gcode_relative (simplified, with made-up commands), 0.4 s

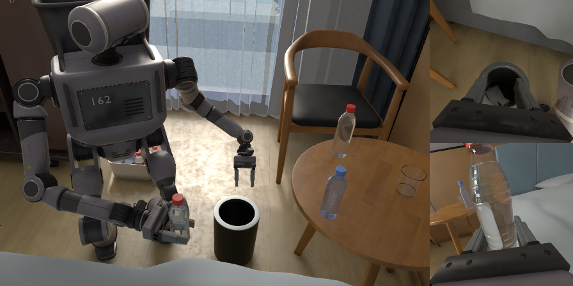R 529 115 665, 58 81 -3, 81 -58 -1, 54. L 161 481 413, 70 -27 -67, -36 -93 0, 58. Camera 1227 -74 1533, -75 29 -60, 35 94 2

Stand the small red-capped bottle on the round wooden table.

T1 G91 G1 X0.0 Y0.0 Z0.0 A-0.4 B-0.3 C0.0 S47.6
T2 G91 G1 X11.8 Y-12.9 Z71.4 A-0.2 B-0.2 C-1.3 S57.5
